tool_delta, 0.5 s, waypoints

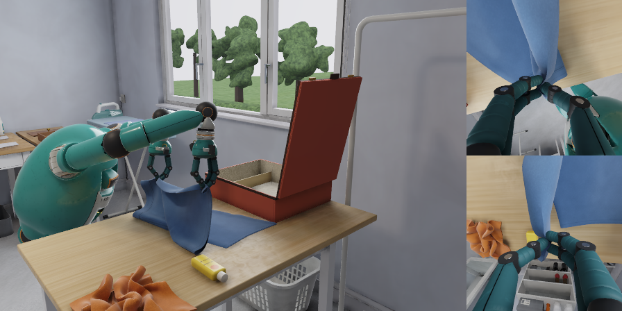R -103 403 1206, -6 99 -15, 75 15 65, 0, tips 0 -2 144, 12 10 146, -12 11 145. L -302 456 1467, -10 99 -9, -90 -13 -42, 0, tips 0 2 144, 12 -10 147, -12 -10 145. Base. Camera 624, 0 25 97, 100 1 0

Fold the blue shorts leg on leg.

R500498500500500500500t500524484i500479490m500481491 L500502499t500475484i500524488m500517492 B509510500
